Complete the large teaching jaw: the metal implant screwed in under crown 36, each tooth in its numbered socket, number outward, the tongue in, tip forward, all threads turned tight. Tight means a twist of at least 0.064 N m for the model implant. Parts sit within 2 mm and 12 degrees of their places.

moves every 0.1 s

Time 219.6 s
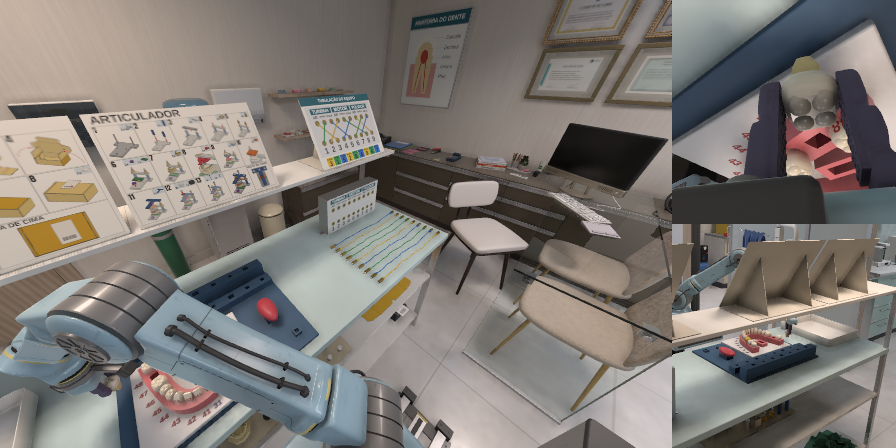C534 R364655305501600502475498597028e432560293

R522484509501536500500
R522487509502535500500
R522490510502535500500
R519496509501532500500
R517503507501527500500
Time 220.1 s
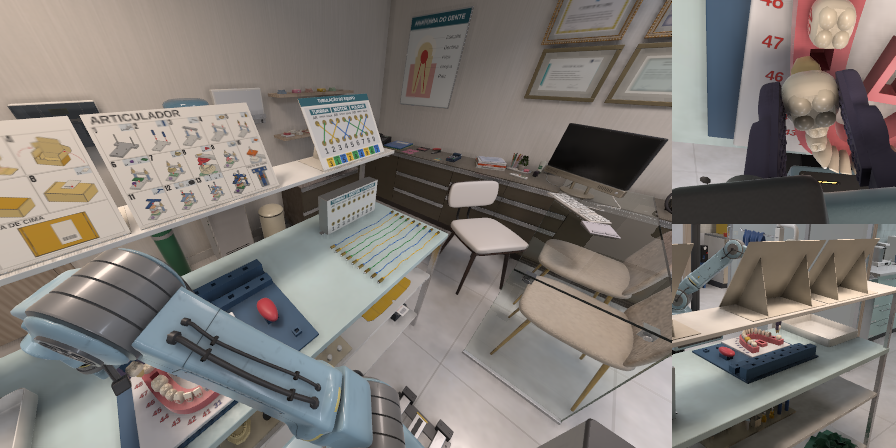C534 R376649310502600503541496591028e439551288

R511510504501518500500
R506513503501509500500e496504495
R502510502500504500500e496504496
hold
hold
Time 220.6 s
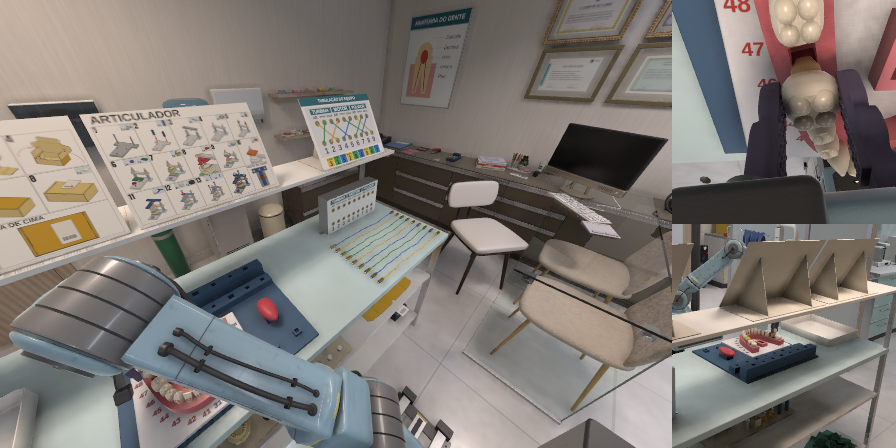C534 R380653312502600504557495582028e438552286

hold
R500501500
R500502500499501500500
R500504500
R500505500
R500505500
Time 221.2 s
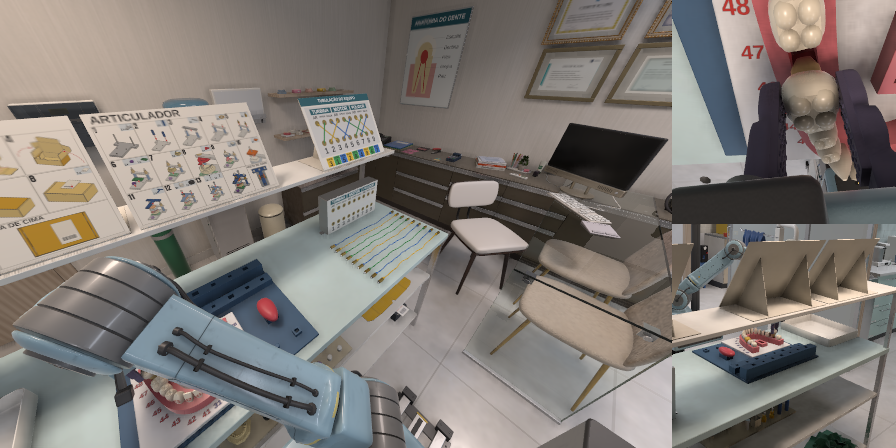C534 R380655312503600503558496582028e437553287

R500505500
R500506500
R500506500
R500506501
R500505500
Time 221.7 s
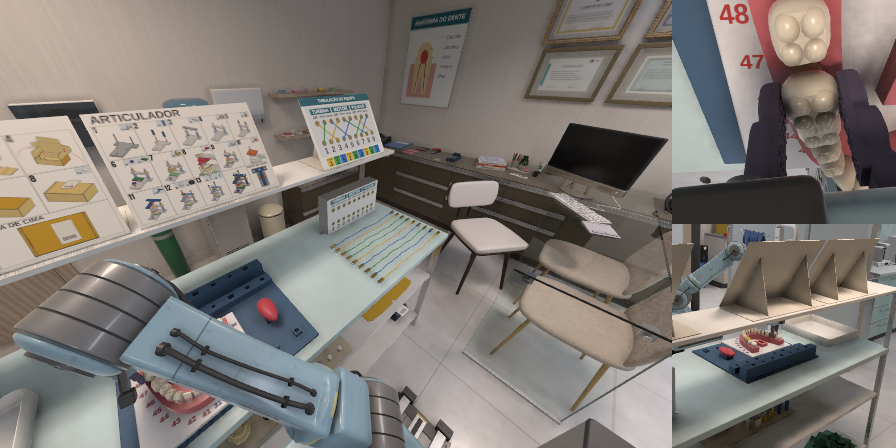C534 R380658312502600503558496582028e436554287

R500506500
R501506500
R501506500
R500505499
hold
